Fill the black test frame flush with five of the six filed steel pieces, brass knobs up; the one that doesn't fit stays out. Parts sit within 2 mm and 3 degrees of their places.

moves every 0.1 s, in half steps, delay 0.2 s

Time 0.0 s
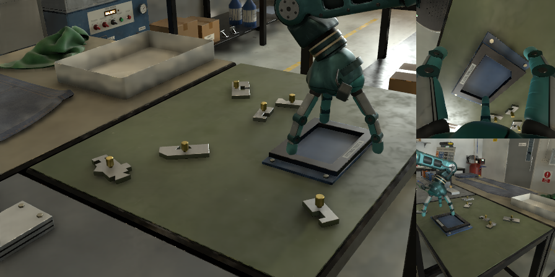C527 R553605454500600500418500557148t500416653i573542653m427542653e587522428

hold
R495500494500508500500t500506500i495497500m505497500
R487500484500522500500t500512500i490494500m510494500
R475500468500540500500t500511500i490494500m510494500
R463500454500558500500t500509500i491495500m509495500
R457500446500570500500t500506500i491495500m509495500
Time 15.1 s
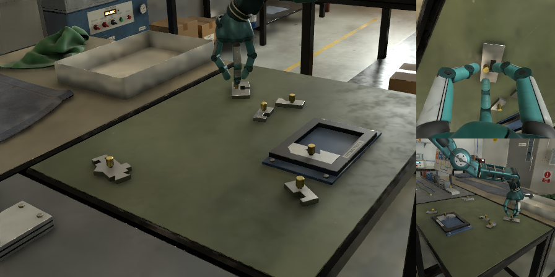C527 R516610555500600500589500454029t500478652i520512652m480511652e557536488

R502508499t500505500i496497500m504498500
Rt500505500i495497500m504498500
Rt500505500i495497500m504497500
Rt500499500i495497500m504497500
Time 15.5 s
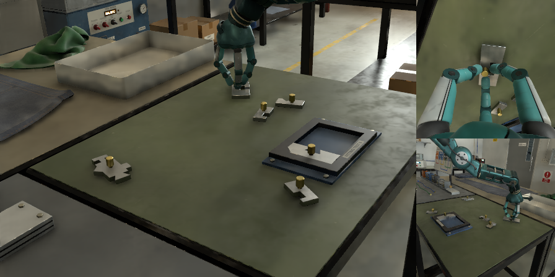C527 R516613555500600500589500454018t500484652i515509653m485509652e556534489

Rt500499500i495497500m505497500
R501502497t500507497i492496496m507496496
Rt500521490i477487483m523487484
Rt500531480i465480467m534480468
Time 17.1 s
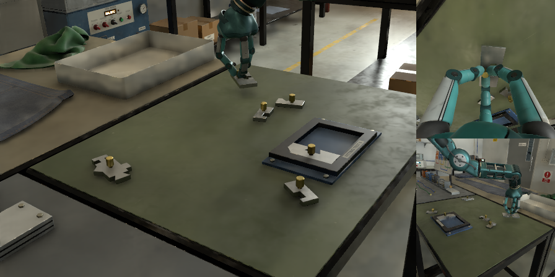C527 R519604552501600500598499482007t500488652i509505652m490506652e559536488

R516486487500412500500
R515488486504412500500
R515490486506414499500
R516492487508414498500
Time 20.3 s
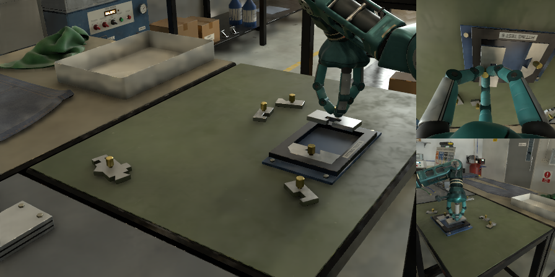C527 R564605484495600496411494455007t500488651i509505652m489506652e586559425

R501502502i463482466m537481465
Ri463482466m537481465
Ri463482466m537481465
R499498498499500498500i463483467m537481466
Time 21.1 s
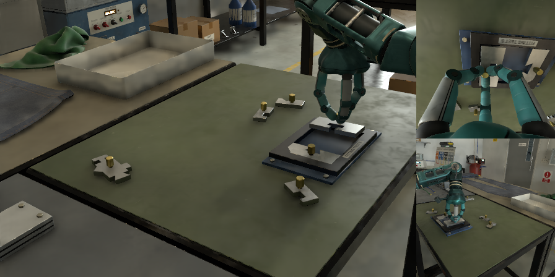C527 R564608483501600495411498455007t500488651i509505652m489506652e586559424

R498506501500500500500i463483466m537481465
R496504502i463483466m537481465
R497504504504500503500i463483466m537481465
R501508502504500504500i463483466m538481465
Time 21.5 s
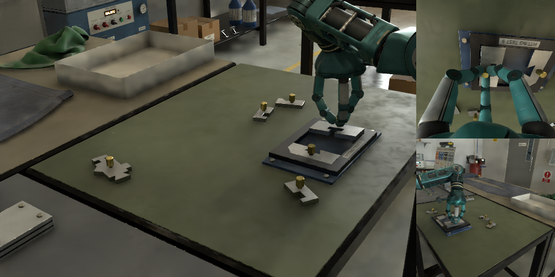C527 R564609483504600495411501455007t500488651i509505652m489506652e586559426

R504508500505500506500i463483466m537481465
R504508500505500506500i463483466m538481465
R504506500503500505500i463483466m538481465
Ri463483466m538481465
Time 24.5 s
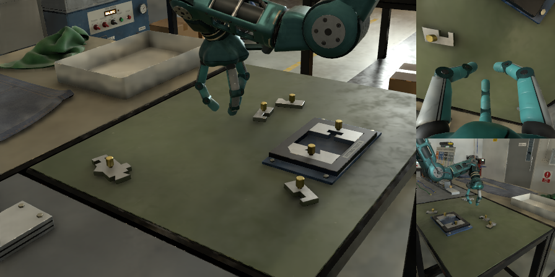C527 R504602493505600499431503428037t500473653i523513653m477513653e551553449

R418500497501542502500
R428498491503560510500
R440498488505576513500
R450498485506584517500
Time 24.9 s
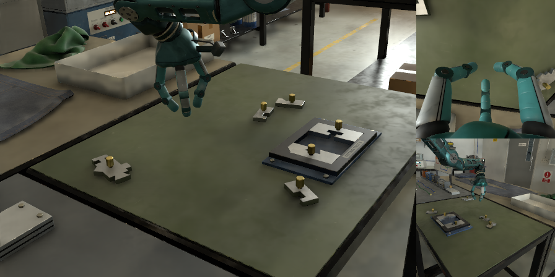C527 R486602493507600497418504443037t500473653i523513653m477513653e527536458

R458498483506586517500
R463500480504588516500
R467498479502588513500
R470500477499590512500
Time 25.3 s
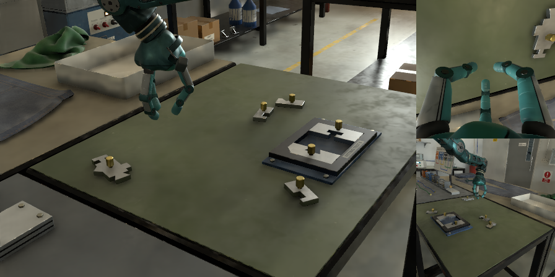C527 R474602490495600500400495499037t500473653i523513653m477513653e516522463

R472500476497590508500
R476502474494588505500
R472502471493588504500
R473504469489588501500
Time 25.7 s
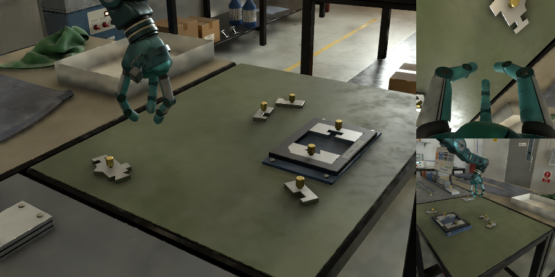C527 R466601484490599507427487567037t500473653i523513653m477513653e515520465

R474504466488588499500
R473506464489588496500
R473508460491588496500
R470508455493588495500
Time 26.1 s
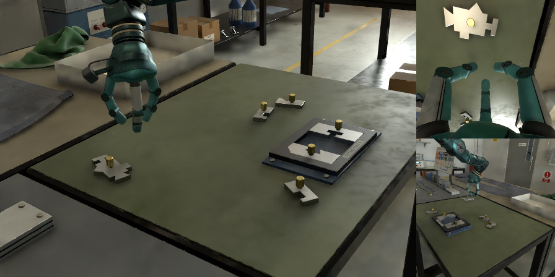C527 R461602478494600506475492597037t500473653i523513653m477513653e517522464

R471512447494588496500
R470512446495586498500
R474514448498576501500
R477510460500558504500
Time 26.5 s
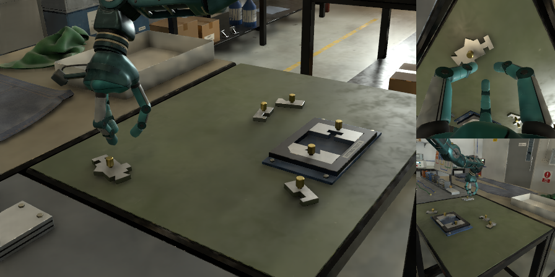C527 R454604467502600502546498589037t500473653i523513653m477513653e520530458

R487506475498536505500
R495504489499516503500
R499502498
hold
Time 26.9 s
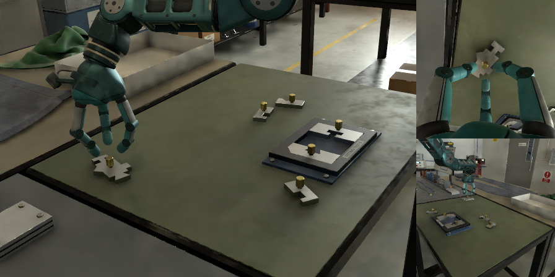C527 R450606459500600500576500565037t500473653i523513653m477513653e525537451

hold
hold
R499508498t500503500i498499500m503498500
R497518499t500505500i496497500m505497500
R497524499t500505500
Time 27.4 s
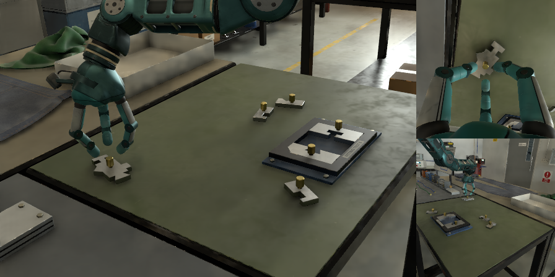C527 R450606459500600500576500565037t500473653i523513653m477513653e526537451

R498526501t500505500i495497500m505497500
R500526500t500505500i495497500m505497500
R500520500t500505500i495497500m505497500
Rt500505500i495497500m505497500
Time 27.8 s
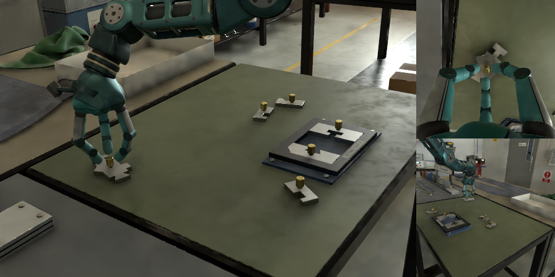C527 R450610459500600500576500565026t500479653i519511653m482510653e524536451

Rt500505500i495497500m505497500
Rt500505500i495497500m506497500
Rt500505500i499499500m501499499
R500502500t500501500i498499499m503498499
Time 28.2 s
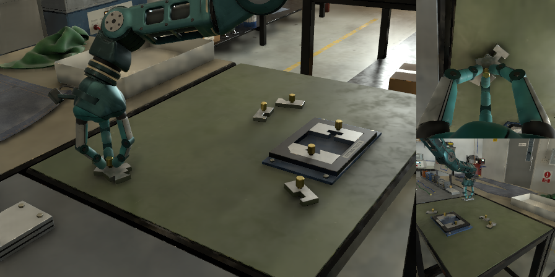C527 R450613459500600500576500565013t500485653i513508653m487507653e523535451

Rt500513493i482490489m519489488
Rt500524484i468482475m533481474
R500502500t500532476i460477461m541477460
hold
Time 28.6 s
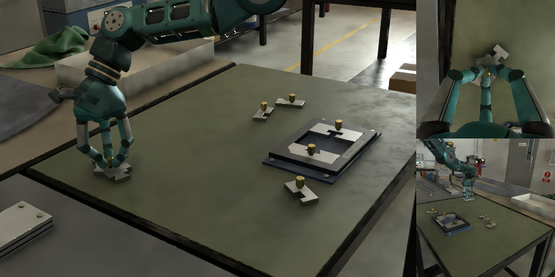C527 R450613459500600500576500565009t500488653i512507653m489507653e523535451

Rt500530478i461478463
Rt500525483i466480470m535480469
Rt500521487i470483477m531483476
R500498500
R501484502
R504468503500502500500
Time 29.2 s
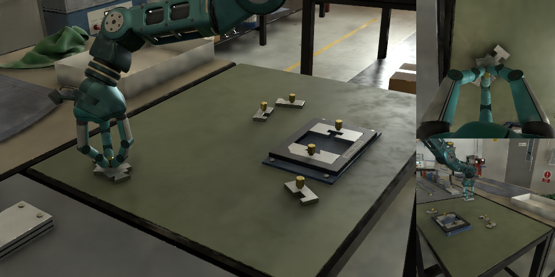C527 R450613459500600500576500565007t500490651i511506652m489506653e523535451

R517456507500510500500t500524484i466481472m535481471
R540452513500518500500i467482473m534481472
R567458522500528500500i466481472m535481471
R588468532500538500500t500527481i463480467m537479466
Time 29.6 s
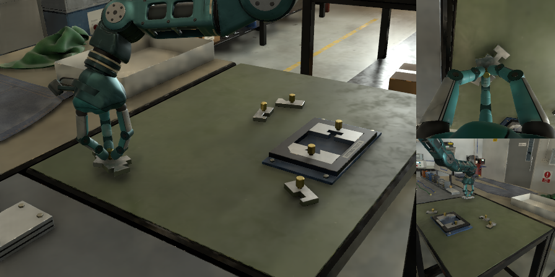C527 R451608460500600500578500563007t500490652i511506652m489506653e527538451

R600482539502546499500t500530478i461478462m540478461
R606490541502550499500m540478461
R610494541501550497500m540478461
R612496540499552498500m540478461
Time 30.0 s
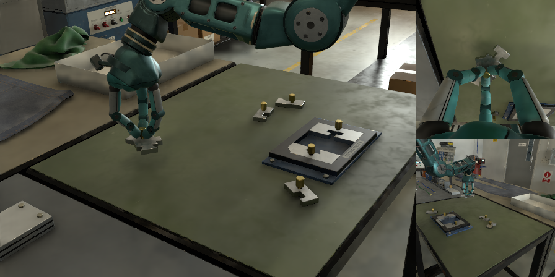C527 R469601466500600500591500540007t500490651i511506652m490506653e545551448

R611498542500552500500
R611500542502550499500
R611500542501550497500
R611500542501552497500
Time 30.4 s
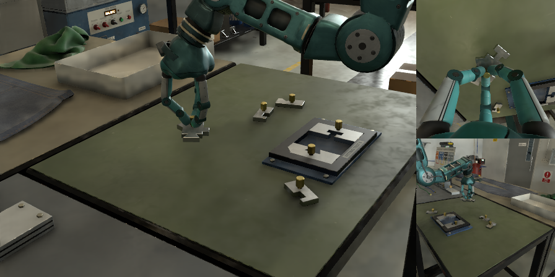C527 R493601475500600499600500503007t500490651i511506652m490506653e565558442

R608502542501550497500
R600502539501546497500
R578502530501536497500
R554502522501524497500t500529479i461479463m540478461
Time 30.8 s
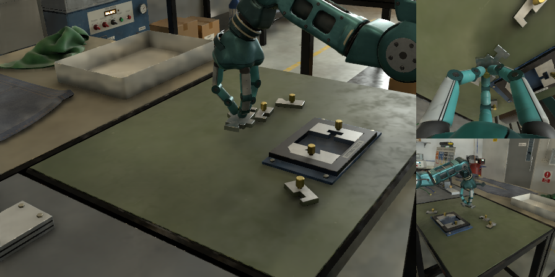C527 R517601484501600499594499466007t500490651i511506652m490506653e579560434

R527500513502512499500i461479463m540478461
Ri460479463m540478461
Ri460479462m540478461
Ri460479462m540478461
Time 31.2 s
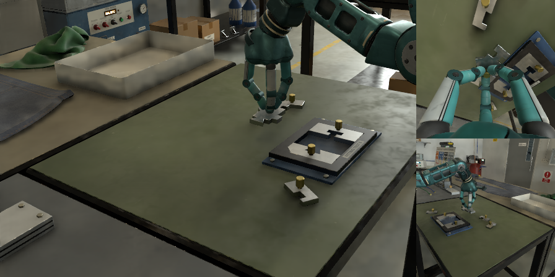C527 R529602488501600499586499449007t500490651i511506652m490506653e583560429

Ri460479463m541479461 B499500500
Ri460479463m541479461 B491500500
Ri460479462m541479461 B477500500
Ri460479462m541479461 B461500497
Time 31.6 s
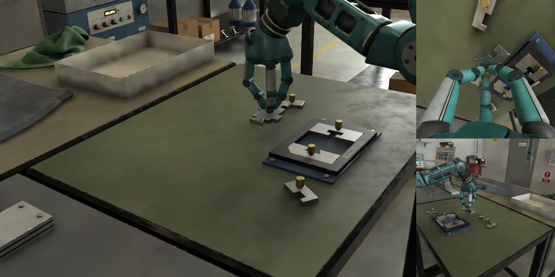C527 R529602489501600499586498449007t500490651i511506652m490506653e583560429

Ri460479462m541479461 B451500495
Ri460479462m541479461 B449501496
Ri460479462m541479461 B454501497
Ri460479462m541479461 B465501499
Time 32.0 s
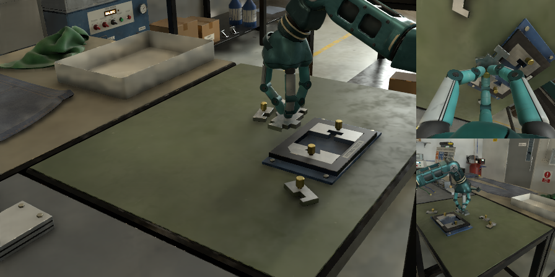C527 R540602481502600499586498449007t500490651i511506652m490506653e595560421

Ri460479462m541479461 B481500500
Ri460479462m541479461
Ri460479462m541479461
R495500503499500498500i460479462m541479461
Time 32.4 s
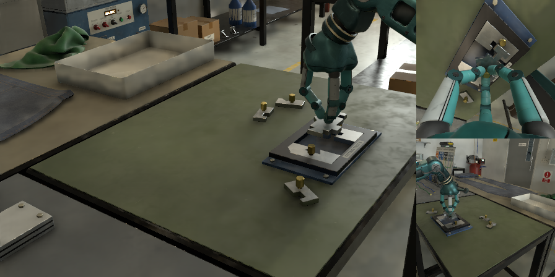C527 R555601471501600500586499448007t500490651i511506652m490506653e608560413

R502498499i460479462m541479461
Ri460480462m541479461
Ri460480462m541479461
Ri460480462m541479461
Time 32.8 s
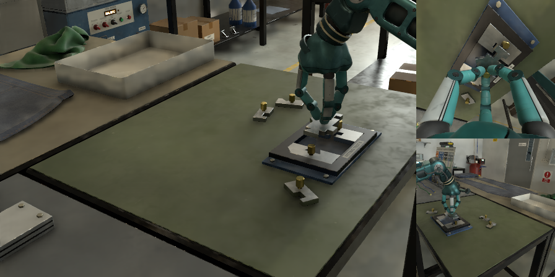C527 R553602473502600499586498448007t500490651i511506652m490506653e607560413

Ri460480462m541479461
Ri460480462m541479461
Ri460480462m541479461
R501498497499500498500i460480462m541479461
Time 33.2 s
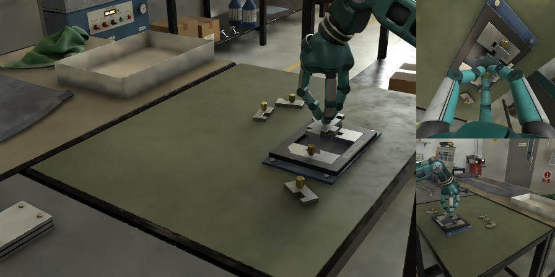C527 R554602472502600499586498448007t500490651i511506652m490506653e607560413

R500502496496498497500i460480462m541479461
R498508496i460480462m541480461
R499512498i460480462m541480461
R499510498i460480462m541480461
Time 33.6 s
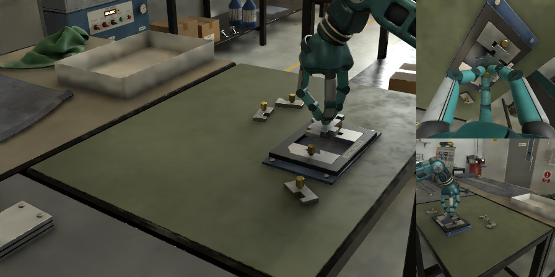C527 R554602472503600498586496449007t500490651i511506652m490506653e607560414

Ri460480462m541480461
R502498499i460480462m541480461
Ri460480462m541480461
Ri460480462m541480460
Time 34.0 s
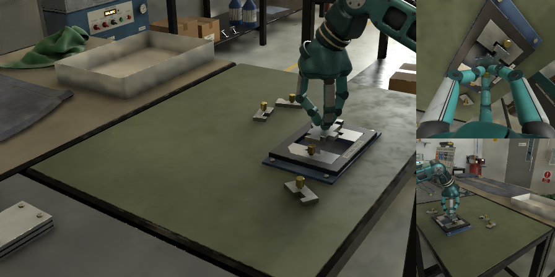C527 R553604471503600497586496449007t500490651i511506652m490506653e607560413

R500500500i460480462m541480460
R501502502499498498500i460480462m541480461
R503506501i459480462m541480461
R502508499i459480462m541480461
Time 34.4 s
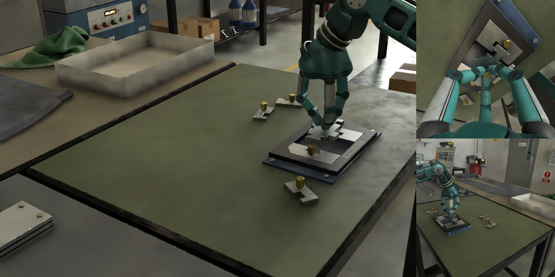C527 R554605471503600497586496449007t500490651i511506652m490506653e607560413

R502510499i459480462m541480461
R500508500i459480461m542480460
R500508500i459480461m542480460
R500510500i459480461m542480460
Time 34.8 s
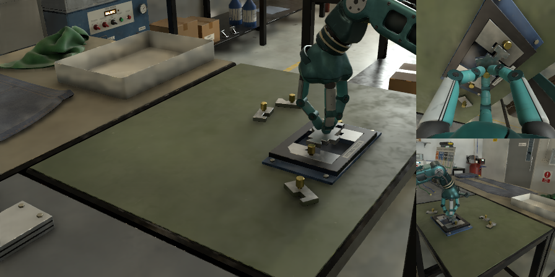C527 R554607471504600497587495450007t500490651i511506652m490506653e607560413

R500510500i459480461m542480460
R499510498i459480461m542480460
R499508498i459480461m542480460
R500508500t500528480i459480461m542480460
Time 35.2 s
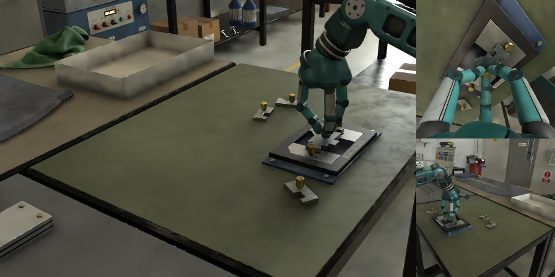C527 R554609472504600497587495450007t500490651i511506652m490506653e607560413

R502510499i459480461m542480460
R502510499i459480461m542480460
R500506500i459480461m542480460
Ri459480461m542480460
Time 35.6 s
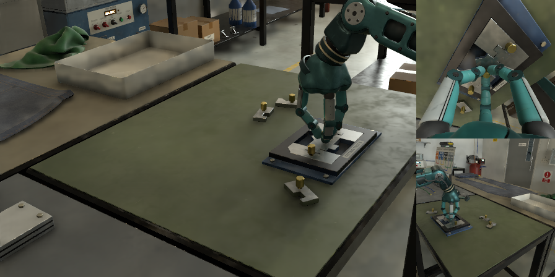C527 R554611471504600497587495450007t500490651i511506652m490506653e608560413

Ri459480461m542480460
Ri459480461m542480460
Rt500527481i461480463m540480463
Rt500514492i478490486m523490486
Rt500499500i499500500m501500500
R500500500i501500500m499500500
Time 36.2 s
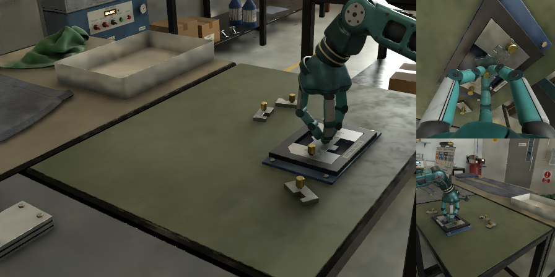C527 R554612471504600497586495450007t500490651i511506652m489506653e608560413

Rt500499500i501501500m499501500
Rt500499499i501501499m499501499
Rt500497499i502501499m498501499
Rt500493500i504503499m495503499
Rt500494501i504502500
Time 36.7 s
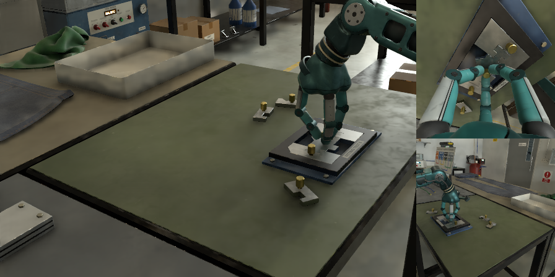C527 R554612471504600497587495450012t500487652i513508653m487508653e608560413

Rt500497501i501501500m498501500
R501488502t500494501i505503501m495503500
R500468504t500492500i506504500m494503500
R497458533500498500500t500493500
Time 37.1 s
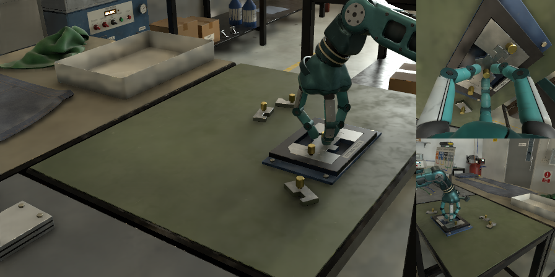C527 R554612471504600497587495450022t500481652i517510652m483510652e608560413

R490462574501492502500t500497500i503502500
R487474603501490502500
R485486617501488502500
R486496623501488502500
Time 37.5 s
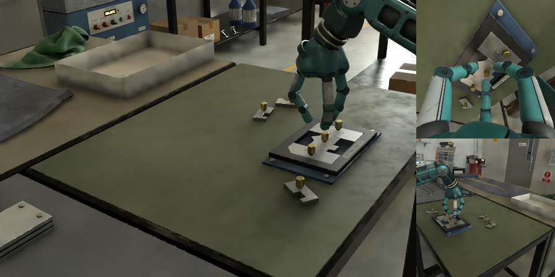C527 R553605476503600497587496451035t500474652i522513652m478513652e603560419

R486500623504488503500
R488504618504488503500
R488508614504488503500
R489512593504492503500
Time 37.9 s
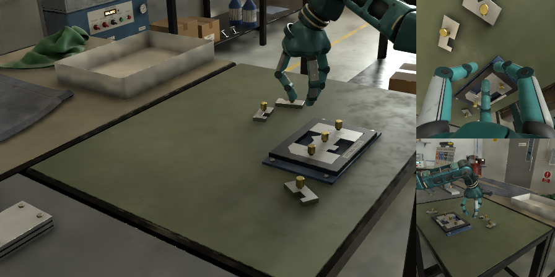C527 R550603501502600498591497459036t500474652i523513652m477513652e593556440

R490512565503494501500
R495508534
R499502512
R500500500501500502500
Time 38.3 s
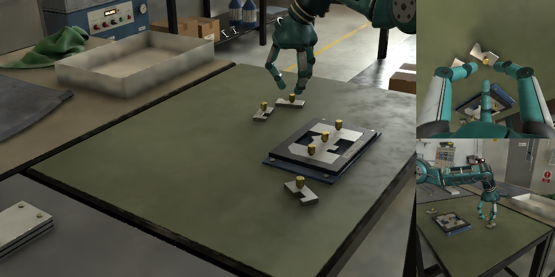C527 R548605523501600499594499466036t500474652i523513652m477513652e588547458

hold
hold
R500506500t500504500i496498500m504498500
R498514501
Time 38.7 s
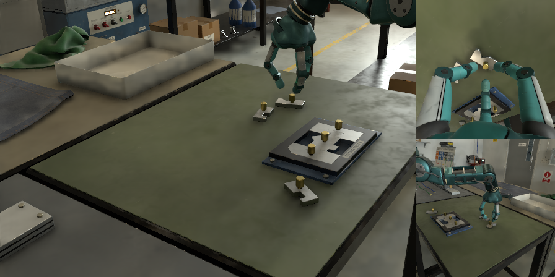C527 R547606526500600500594500467036t500474652i523513652m477513652e588546459

R498522501t500504500i496498500m504498500
R498526501t500504500i496498500m504497500
R500526500t500504500i496498500m504498500
R500520500t500504500i496498500m504497500
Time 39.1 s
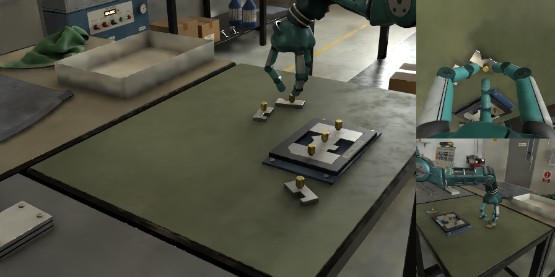C527 R547608527500600500594500467029t500478652i519511652m480511652e588546460

R500512500t500504500i496498500m504497500
Rt500504500i496498500m504497500
Rt500504500i496498500m505497500
Rt500504500i496497500m505497500
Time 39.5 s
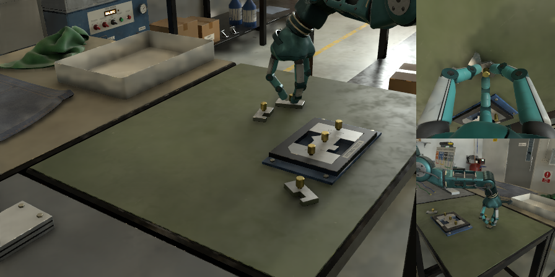C527 R547613527500600500594500467018t500483652i515509652m485509653e588545460

R500500500t500504500i495497500m501500500
Rt500501500i499499499m502499499
R498502501t500513493i482490488m519489488
Rt500522486i472484477m530482476
